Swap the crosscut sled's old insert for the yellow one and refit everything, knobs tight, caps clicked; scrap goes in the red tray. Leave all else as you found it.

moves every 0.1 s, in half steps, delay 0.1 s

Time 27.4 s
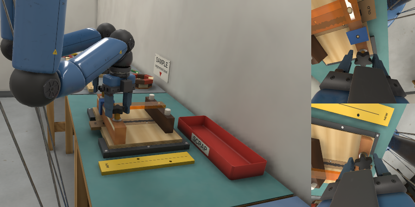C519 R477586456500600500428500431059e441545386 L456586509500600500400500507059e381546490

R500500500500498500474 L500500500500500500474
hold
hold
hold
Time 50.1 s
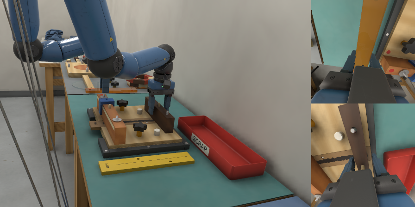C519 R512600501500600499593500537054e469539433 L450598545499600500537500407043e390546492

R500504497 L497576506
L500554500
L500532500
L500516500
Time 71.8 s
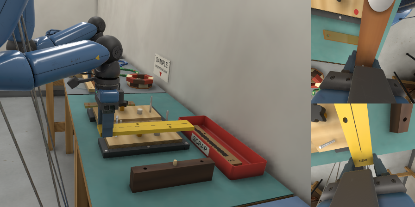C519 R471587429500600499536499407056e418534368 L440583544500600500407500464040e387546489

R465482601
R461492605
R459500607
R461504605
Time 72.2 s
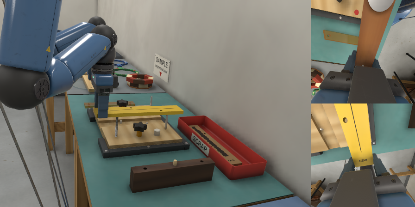C519 R464584451500600499536499407056e440541374 L440583544500600500407500464040e387546489

R462508604
R465516598
R471534582506500500500
R481562553511500500500
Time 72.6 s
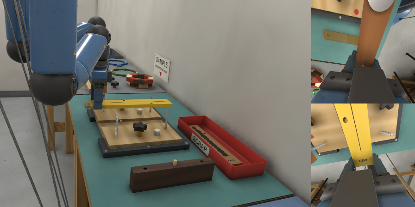C519 R456587472500600499536499407056e449546393 L440583544500600500407500464040e387546489

R491578527515500498500
R498572509514500497500
R501552501510500498500
R501528499
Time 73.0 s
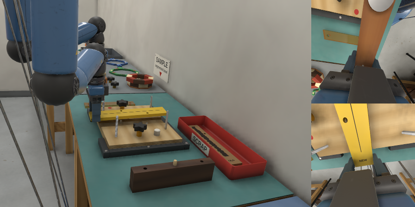C519 R454602478501600508536507407056e449546394 L440583544500600500407500464040e387546489

R501512501
R501504501501500499500
hold
hold
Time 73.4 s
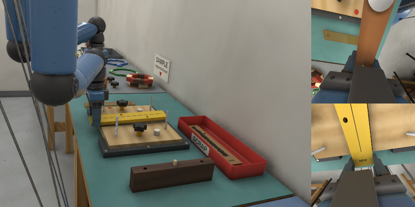C519 R454605478500600509536508407056e449546393 L440583544500600500407500464040e387546488

hold
R500504500
R500512500
R500510500
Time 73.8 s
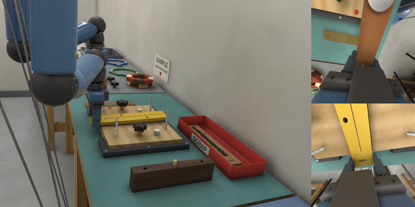C519 R454606478500600509536508407056e449546393 L440583544500600500407500464040e387546489

R500504497503500497500
R503500494
R502500491500500497500
R501500493494500497500
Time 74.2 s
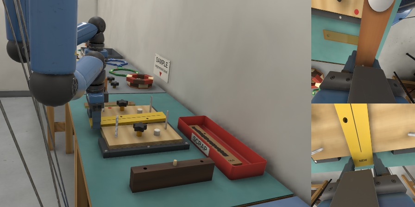C519 R454607478501599510536509407056e449546392 L440583544500600500407500464040e387546489

R501502496490500496500
R500502497488502495500
R500504497491502495500
R500504500494500497500
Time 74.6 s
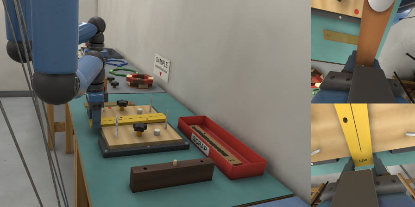C519 R454607477504600503536502407056e449546395 L440583545500600500407500464040e387546489

R500504500496500502500
R500504500
R500504500500500503500
R499504501500500503500
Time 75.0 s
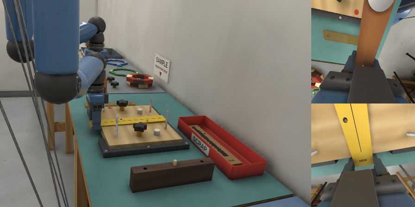C519 R454609477503600500536499407056e449546397 L440583544500600500407500464040e387546489

R499504501500500503500
R500502500
hold
hold
R500502500499500501510
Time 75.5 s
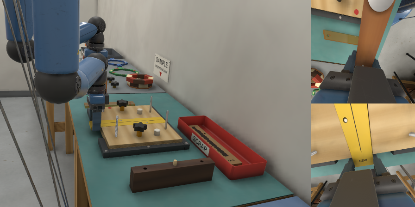C519 R454610478500600500536500407056e449546398 L440583544500600500407500464040e387546489

R500502500499500501509
hold
hold
hold
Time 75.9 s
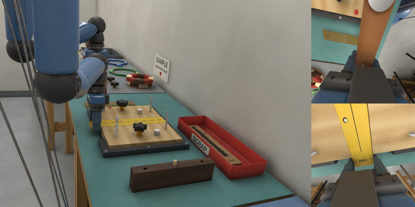C519 R454610478500600500536500407063e449546398 L440583544500600500407500464040e387546489

hold
R500490497 L503496494
R500472497 L506496484
R503448494 L511496470
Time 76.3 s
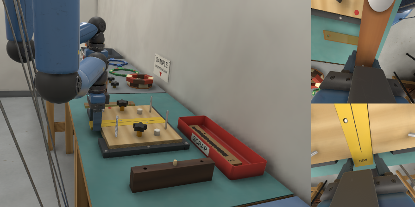C519 R454608478500600499536500407065e449546398 L440583544500600500407500464040e386546488

R511424488 L518496457
R523416475 L521496451
R541424459 L522496450
R557446444 L523496448
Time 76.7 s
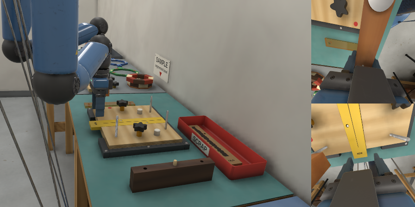C519 R458592474500600500537500407065e449546396 L444583534500600501407500464040e384546487

R568470432 L523496448
R572486428 L522496450
R573496426500500497500 L520496448
R575502425 L520496448
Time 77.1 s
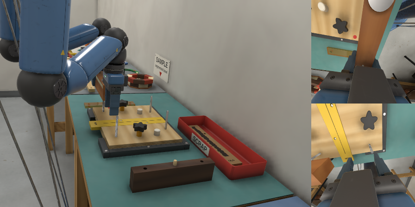C519 R473586459499600500536500407065e444545388 L449583523500600501407500464040e381546487

R575504425 L522496450
R573504426 L522496450
R573502426 L522498450
R576502426 L523498451
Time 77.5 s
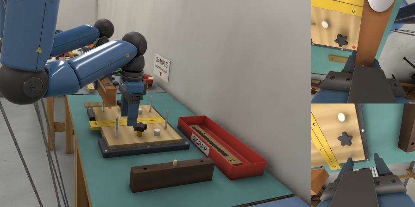C519 R489586443500600500537501407065e435544386 L454583511500600501407500464040e380546489

R576502426 L523496451
R576504426 L522496450
R575504425 L522496450
R575502425 L522496450
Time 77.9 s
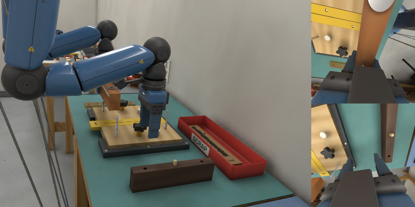C519 R505587427500600501537501407065e433545394 L459583500500600501407500464040e382546491

R575502425 L522496450
R566506433 L523496448
R553514448 L523496448
R534524466 L519496455
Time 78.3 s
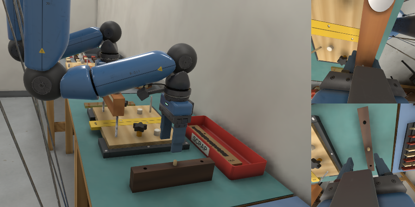C519 R520588412500600501537500407065e442546401 L464583489500600501407500464040e386546492

R515534484 L513496468
R501532496 L506496481
R497518500 L501496493
R499506501500502500500
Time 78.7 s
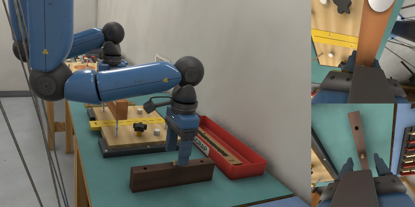C519 R523594409500600500537500407065e444546402 L467583482500600500407500464040e390546492

hold
hold
hold
R500512500 L501502499
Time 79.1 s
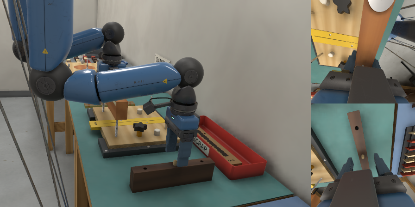C519 R523595409500600500536500407065e444546402 L467583482500600500407500464040e390546492

R499528499 L500506500
R497548500 L500506500
R499560501 L500508500
R499550501 L500510500
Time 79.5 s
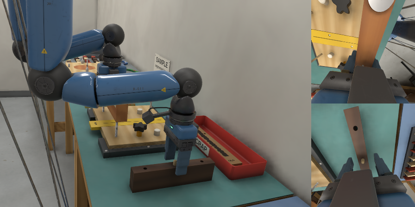C519 R523603409500600500536500407065e444546402 L467585482500600500407500464040e390546492

R500530500 L499510499
R500516500 L499504499
R500508500
L500496500
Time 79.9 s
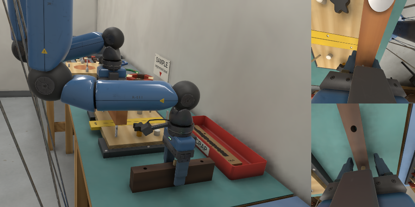C519 R523609409500600500536500407065e444546402 L467587482500600500407500464040e389546492

hold
hold
R500498500500500500460 L500508500
R499498499500500500460 L500520500
R499500499500500500460 L497534500
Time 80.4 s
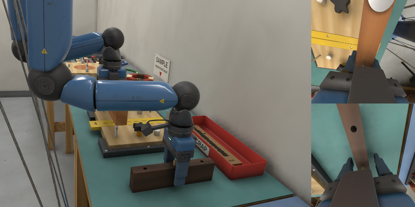C519 R523610409500600500536500407065e444546402 L467588482500600500407500464040e389546492

R500500500500500500465 L499544501
L499544501
R500498500 L499536499
L499530499
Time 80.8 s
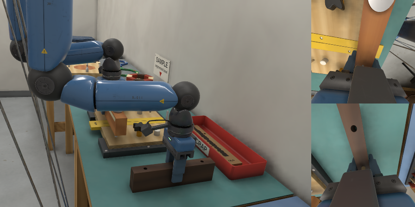C519 R523610409500600500536500407034e444546402 L467598483500600500407500464040e388546492

L500524500
L500516500
L500508500
hold
